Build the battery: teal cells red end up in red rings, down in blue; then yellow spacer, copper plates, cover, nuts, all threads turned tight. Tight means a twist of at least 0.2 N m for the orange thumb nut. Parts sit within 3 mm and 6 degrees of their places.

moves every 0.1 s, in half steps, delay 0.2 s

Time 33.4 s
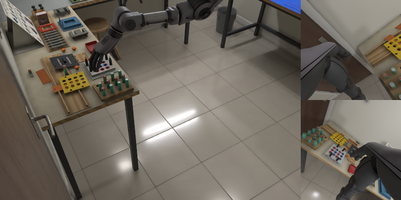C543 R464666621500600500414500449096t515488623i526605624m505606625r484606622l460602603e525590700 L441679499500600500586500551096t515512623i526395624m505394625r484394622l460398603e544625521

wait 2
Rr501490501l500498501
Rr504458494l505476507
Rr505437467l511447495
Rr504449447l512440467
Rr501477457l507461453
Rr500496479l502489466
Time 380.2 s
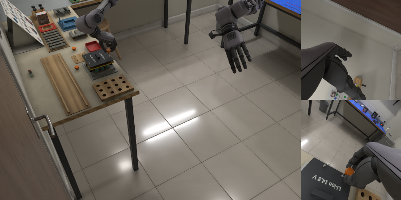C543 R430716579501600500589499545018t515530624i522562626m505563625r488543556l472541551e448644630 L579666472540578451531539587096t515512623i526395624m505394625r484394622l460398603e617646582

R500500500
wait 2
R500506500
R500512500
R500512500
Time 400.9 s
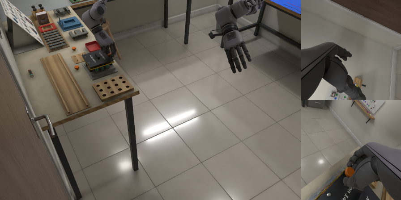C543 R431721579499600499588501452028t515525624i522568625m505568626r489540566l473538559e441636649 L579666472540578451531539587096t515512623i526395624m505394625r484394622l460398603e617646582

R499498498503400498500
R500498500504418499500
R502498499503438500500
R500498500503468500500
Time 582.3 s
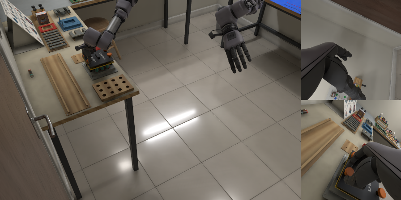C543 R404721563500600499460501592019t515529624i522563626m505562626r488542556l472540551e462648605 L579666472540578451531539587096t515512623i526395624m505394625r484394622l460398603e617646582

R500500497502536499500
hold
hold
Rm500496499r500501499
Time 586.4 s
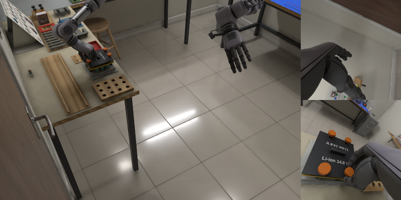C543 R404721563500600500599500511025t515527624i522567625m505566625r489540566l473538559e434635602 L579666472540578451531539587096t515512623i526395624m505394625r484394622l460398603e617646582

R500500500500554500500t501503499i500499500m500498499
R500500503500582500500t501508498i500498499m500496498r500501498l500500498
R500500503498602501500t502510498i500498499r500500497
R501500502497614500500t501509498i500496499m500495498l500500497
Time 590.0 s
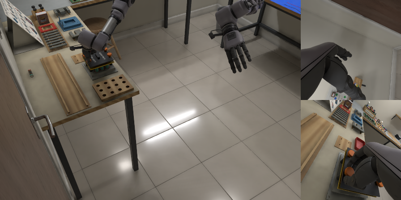C543 R404721563501600500453500588023t515528624i522566625m505566626r488543556l472540551e463648605 L579666471540578451531539587096t515512623i526395624m505394625r484394622l460398603e617646582

R501500502498384501500
R501500502498386501500m500501500r500499502l500499501
R501502502498384501500t500499500r500499505l500499504
R500500503497386500500r500499505l500498506
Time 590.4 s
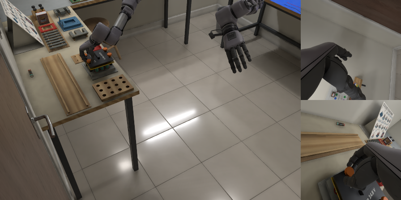C543 R404721563500600501402500521026t515527624i522568625m505567626r488543556l472540551e468650628 L579666471540578451531539587096t515512623i526395624m505394625r484394622l460398603e617646582

R500500503497388500500r500499505
R500500503497394500500r500499505l500499504
R500500500499402498500r500499504
R497498500499410498500l500500502
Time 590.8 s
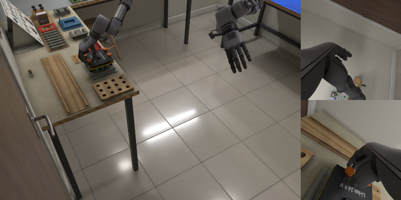C543 R404721563500600501414500448027t515526624i522568625m505568626r488541561l473538556e463646643 L579666472540578451531539587096t515512623i526395624m505394625r484394622l460398603e617646582

R497498500498412497500
R497500502499416498500r500500501
R497498502499416498500
R498500501500416497500
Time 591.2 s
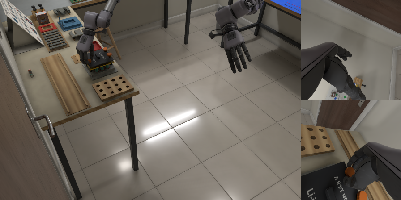C543 R404721563499600501468500405027t515526624i522568625m505568626r489540565l473537559e450640650 L579666472540578451531539587096t515512623i526395624m505394625r484394622l460398603e617646582

R499498498500408497500
R499496498500400497500
R498496497502394496500
R496498498502390496500
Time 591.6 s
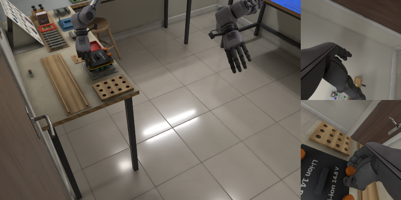C543 R404721564498600500533501406027t515526624i522568625m505568626r489540566l473537559e435634644 L579666472540578451531539587096t515512623i526395624m505394625r484394622l460398603e617646582

R498498497502386496500
R500496497502388496500
R503496498502406496500
R503496498503432498500
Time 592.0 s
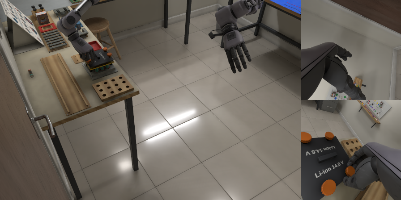C543 R403721564499600499595501470027t515526624i522568625m505568626r489540566l473537559e432636612 L579666472540578451531539587096t515512623i526395624m505394625r484394622l460398603e617646582

R503496500504464499500
R500498500503488500500
hold
hold
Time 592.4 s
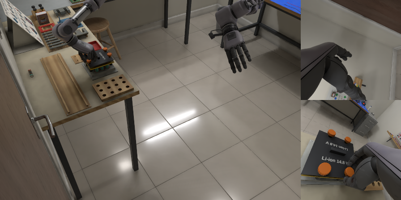C543 R404721563500600499599500512027t515526624i522568625m505568626r489540566l473537559e434635602 L579666471540578451531539587096t515512623i526395624m505394625r484394622l460398603e617646582

R502498499502502499500t500501500i500498500m500497499
R502498499502504499500t500504500i500495500m500494499
R499498498500508500500
R500500500500514500500t500504500i499495500m500496500
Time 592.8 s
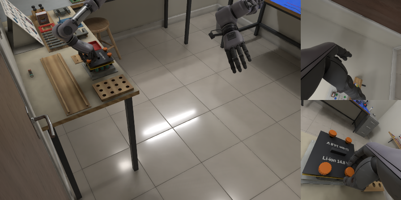C543 R404721563500600500599500512026t515526624i522567625m505567625r489540566l473537559e434635601 L579666472540578451531539587096t515512623i526395624m505394625r484394622l460398603e617646582

R500500500500532500500t500501500i500498500m500499500
R500500500500554500500t501505499i500497499m500498499r500500499
R498502501498582501500t502510497i500495498m500496498r500500497l500500498
R500502503498604501500t502511497i500494498
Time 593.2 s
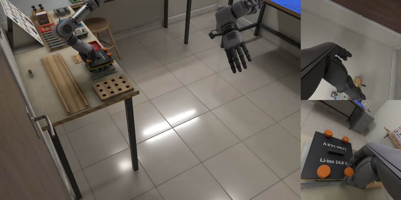C543 R404721563500600500600500499021t514528624i522564626m505563625r489540566l473537559e433635605 L579666471540578451531539587096t515512623i526395624m505394625r484394622l460398603e617646582

R501500502499614498500m500496498r500500497l500500497
R501500502499616498500t501509498m500495498r500500497
R503500500497608500500l500500498
R504500502498600501500r500500497l500500498
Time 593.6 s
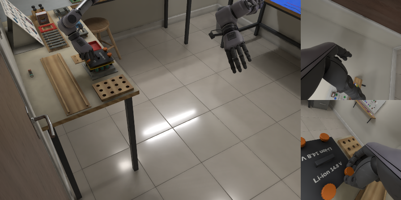C543 R404721563500600501575501434019t515530624i522564625m505563625r489540563l473538557e431635629 L579666472539578451531539587096t515512623i526395624m505394625r484394622l460398603e617646582

R503502500498594501500
R503500500498588501500r500501497l500501498
R503500500498584501500
R503500500498584501500
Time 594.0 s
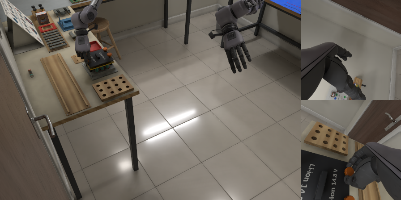C543 R404721563501600501507501400019t514530624i522564625m505563625r489540559l473538554e439635647 L579666471540578451531539587096t515512623i526395624m505394625r484394622l460398603e617646582

R503500500500584503500t503509497r500501499l500501498
R502502499500588503500
R503502498501598502500
R503500498501608502500
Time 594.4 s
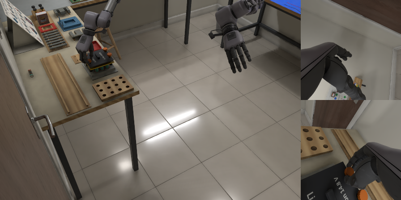C543 R404721563501600500447501415019t514530624i522564625m505564625r488542557l473539553e454642649 L579666472540578451531539587096t515512623i526395624m505394625r484394622l460398603e617646582

R502500499501614502500
R502500499501614502500
R500502497501616502500
R500502497503616500500
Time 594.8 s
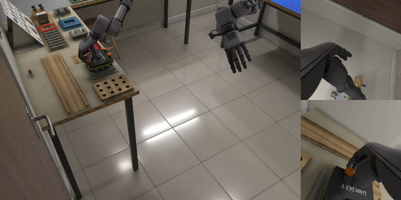C543 R404721563501600499403501477020t514530624i522564625m505564625r488542557l472539551e466648637 L579666472540578451531539587096t515512623i526395624m505394625r484394622l460398603e617646582

R500500500503614500500
R502502503504618499500
R505502504503616498500
R504500502503610498500
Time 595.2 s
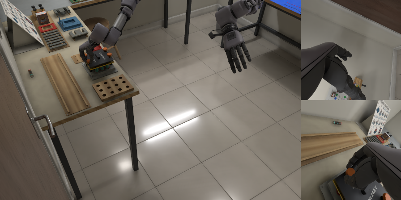C543 R403721562500600498426501567019t515530623i522562625m505565625r488542557l472539551e464649609 L579666471540578451531539587096t515512623i526395624m505394625r484394622l460398603e617646582

R507500502503590498500t501507499i500498500m500491497r500501499l500501499
R510500503503568498500
R507500500502536496500
R507502500500512497500
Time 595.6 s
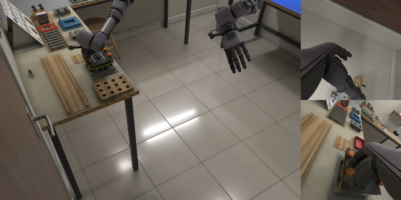C543 R403721563499600499490501599018t516530624i522562625m505565625r488543556l472540551e455644595 L579666472540578451531539587096t515512623i526395624m505394625r484394622l460398603e617646582

R507502500
hold
Rt501506499m500495498
R506502498502496499500t500502500i500499500m500499500
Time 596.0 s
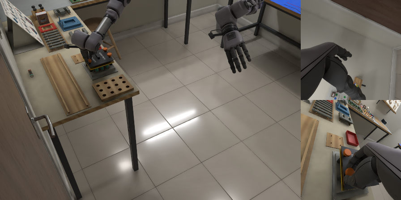C543 R403721563499600499500501600019t515530624i522562626m505564625r488543556l472540550e454643594 L579666472540578451531539587096t515512623i526395624m505394625r484394622l460398603e617646582

R506502498502490499500t500499500i500501500m500501500
R506502498500472497500
R506502498499454498500t500499500i500501500m500501500
R504502499500448500500t500499500
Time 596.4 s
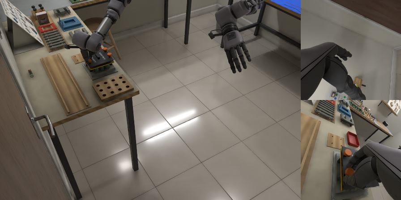C543 R403721563500600500494500600021t515529624i522564626m505566626r488543556l472540550e454643594 L579666472540578451531539587096t515512623i526395624m505394625r484394622l460398603e617646582

R504502499500450500500t500497500i500502500m500503500
R502500499500452500500m500502500
R502500499500456500500t500499500i500502499
R502500499500474500500i500500499
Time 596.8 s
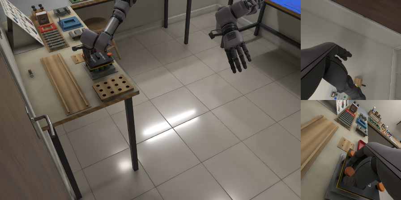C543 R404721563500600500458500591026t515527624i522566626m505568626r488543556l472540550e460647601 L579666472540578451531539587096t515512623i526395624m505394625r484394622l460398603e617646582

Ri500501500r500499502l500499502
hold
hold
R497500502t500502500i500497500m500497500r500498509l501498508
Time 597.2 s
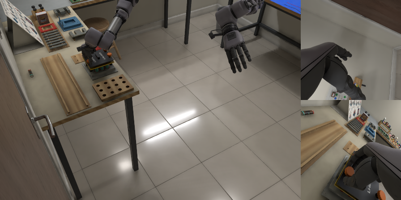C543 R404721562501600500444500583027t515526624i522568625m505568626r488542557l472540551e463648605 L579666472540578451531539587096t515512623i526395624m505394625r484394622l460398603e617646582

R495500504t500505500i499494499m500494499
Ri499494499
Rt500499500i499494500m500494500
Rt501507498i500497499m500497499
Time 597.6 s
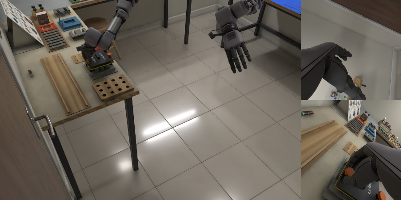C543 R403721563500600500444500583021t515528625i522564625m505564625r489540566l473537559e462648606 L579666472540578451531539587096t515512623i526395624m505394625r484394622l460398603e617646582

R500502500500502500500t502522493i499491497m500491496r500500498l500500498
R502502499500510500500t504535485i499486494m500486492r500500497
R502500499500518500500t504537483i499483493m500484491l500500497
R501500502500528500500i499482493m500482492r500500497
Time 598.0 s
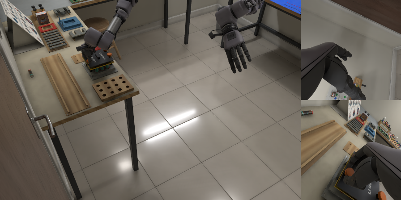C543 R403721563500600500447500585018t515530624i522562625m505563625r489540564l473537558e462648605 L579666472540578451531539587096t515512623i526395624m505394625r484394622l460398603e617646582

R502500503500534500500t505535484r500500497l500500498
R502500503500538500500m500482492l500500498
R504500502502540499500t508535484m500481491r500500497l500500498
R507500502502542499500
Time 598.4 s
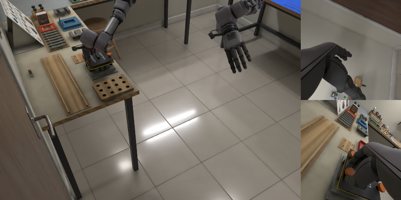C543 R403721563500600499465500594017t512531624i522562625m505564625r489540561l473537556e460647601 L579666471540578451531539587096t515512623i526395624m505394625r484394622l460398603e617646582

R507500502502542499500t510535484r500501497l500501498
R506500501500538497500
R506500501499534498500
R506500501500530500500t511535484r500501499l500501498
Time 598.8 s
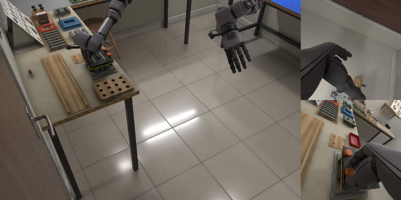C543 R403721563500600500498500600017t511531623i522561625m505563625r488541558l473538553e454643594 L579666471540578451531539587096t515512623i526395624m505394625r484394622l460398603e617646582

R507500500502526499500
R507500500500516497500t513536484i499484494r500501499
hold
Rr500501499l500501499
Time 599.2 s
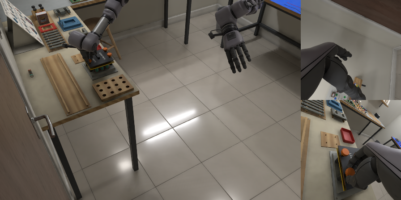C543 R403721563500600500514500599017t510531623i522561625m505563625r488542557l473539552e452641591 L579666472540578451531539587096t515512623i526395624m505394625r484394622l460398603e617646582

hold
Rt510528489i499487495m500486493
R506500498500498500500t504510497i500496498m500495498
R504500499500492500500t500499500i500501500m500501500r500499501l500499501
R504500499499474498500
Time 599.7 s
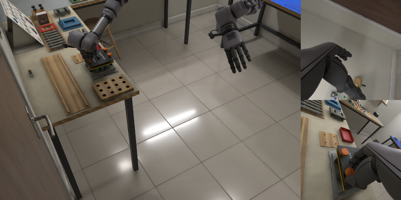C543 R403721563500600500515500599017t511531624i522561625m505563625r488543556l472540551e451641591 L579666472540578451531539587096t515512623i526395624m505394625r484394622l460398603e617646582

R502500499499454498500m500501500
R500502500500438500500t500500499i500500499
R500502500500428500500t500498500i500502500m500503500
R500500500500432500500t501495500i500504500m500505500r500499502l500499502
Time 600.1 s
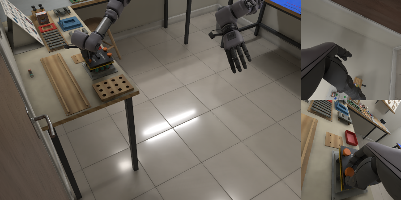C543 R403721563500600500496500600021t511528624i522564625m505565625r488542556l473539552e454643594 L579666472540578451531539587096t515512623i526395624m505394625r484394622l460398603e617646582

R500500500498442501500t503496501i500505501m500503500r500499505l500499505
R500500500498464501500t503498500i500502500r500498506
Rt502501500m500499500r500499506l500499505
Rr500499504
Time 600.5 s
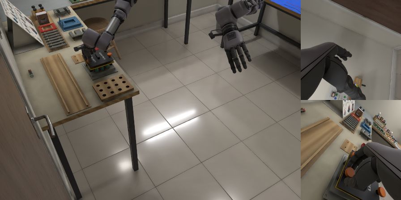C543 R403721563501600500449500586029t512524624i522568625m505569625r488541559l473538554e462648604 L579666472540578451531539587096t515512623i526395624m505394625r484394622l460398603e617646582

R499500498500500500500r500500503
R500500500l500500501
hold
Rt501501500i500499500m500498500
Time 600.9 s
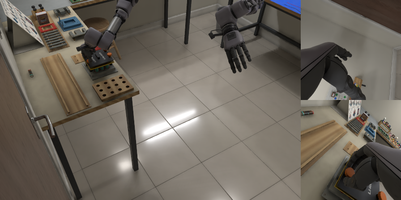C543 R403721563501600500444500583028t514525624i522568625m505568625r489540565l473537559e462648605 L579666472540578451531539587096t515512623i526395624m505394625r484394622l460398603e617646582

Rt501504500i500496500m500495500
Rm500495500
Rt500504500i500496500m500495500
Rt500498500i500496500m500499499
Rt500498500i500496500m500500499
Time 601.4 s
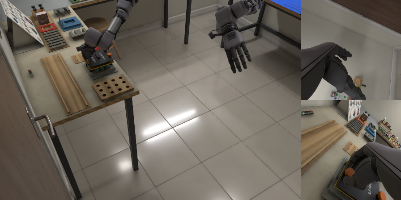C543 R403721563500600500444500583023t515528624i522565625m505565626r489540566l473537559e462648605 L579666472540578451531539587096t515512623i526395624m505394625r484394622l460398603e617646582

Rt500506499i500498500m500496499
Rt502520494i499492497m500489496r500500498l500501498
Rt503528490i499488495m500486494r500500497l500500497
Rt503526491i499488495
R502498499500502500500i499488495m500486494r500500497l500500498
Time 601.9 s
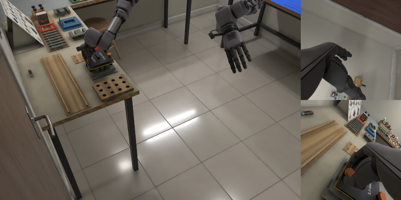C543 R403721563500600500444500583019t515528624i522562625m505563625r489540565l473537559e462648605 L579666472540578451531539587096t515512623i526395624m505394625r484394622l460398603e617646582

R503498500500510500500r500500497l500500498
R503500500500518500500l500500498
R503500500500528500500t503528489i499486495m500485493r500500497l500500498
R504498502500536500500t504532487i499484494m500483492l500501498
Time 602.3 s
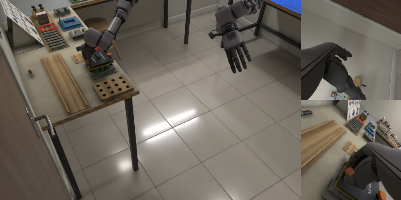C543 R403721563500600500448500586018t515530624i522562625m505563625r489540561l473538555e462648604 L579666472540578451531539587096t515512623i526395624m505394625r484394622l460398603e617646582

R504498502500540500500t506535485i499483494m500481491r500501497l500501498
R507500502502542499500t508535484
R508500501502544499500l500501499
R508500501500542497500t511535484m500480490r500501499l500501499
